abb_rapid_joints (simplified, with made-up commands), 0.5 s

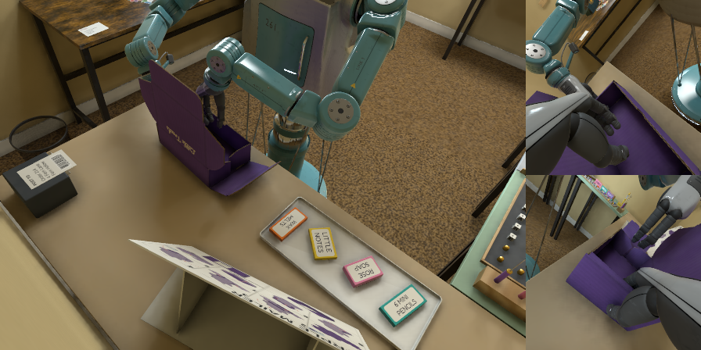R joints 41 40 -48 99 77 -67 -46, 440 -142 31, 1 1 -100, 12 99 1, 4, tips 15 53 120, 21 71 124, 4 73 124. L joints 66 18 -67 104 65 -86 -18, 413 7 123, 9 28 -96, 2 96 28, 28, tips 14 -25 124, 22 -68 126, 4 -68 125. Torso joints 312. Base. Camera 924 574 790, -52 -39 -76, -66 74 8
T_ROB_R: MoveAbsJ [41.3,39.8,-47.7,98.7,76.8,-66.9,-46.1], v10, fine, tool0;
T_ROB_R: g_MoveTo 3.8;
T_ROB_R: Set_thumb [15.5,52.9,119.8];
T_ROB_R: Set_index [20.7,70.8,124.2];
T_ROB_R: Set_middle [4.1,72.6,123.7];
T_ROB_L: MoveAbsJ [66.2,18.0,-67.4,103.7,65.2,-85.9,-17.5], v10, fine, tool0;
T_ROB_L: g_MoveTo 28.4;
T_ROB_L: Set_thumb [14.0,-24.7,124.2];
T_ROB_L: Set_index [21.7,-68.4,125.8];
T_ROB_L: Set_middle [3.9,-67.8,125.4];
Set_torso [312.4];
Set_base [0.0,0.0,0.0];

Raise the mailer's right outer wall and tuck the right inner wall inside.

T_ROB_R: MoveAbsJ [41.1,39.5,-48.3,98.0,76.2,-66.9,-46.3], v10, fine, tool0;
T_ROB_R: g_MoveTo 0.0;
T_ROB_R: Set_thumb [18.6,68.0,112.2];
T_ROB_R: Set_index [20.7,56.8,121.2];
T_ROB_R: Set_middle [4.1,66.6,122.7];
T_ROB_L: MoveAbsJ [57.3,17.7,-61.3,103.5,69.6,-70.8,-23.9], v150, fine, tool0;
T_ROB_L: g_MoveTo 26.4;
T_ROB_L: Set_thumb [14.7,-25.4,124.2];
T_ROB_L: Set_index [21.9,-68.2,125.9];
T_ROB_L: Set_middle [4.0,-67.6,125.4];
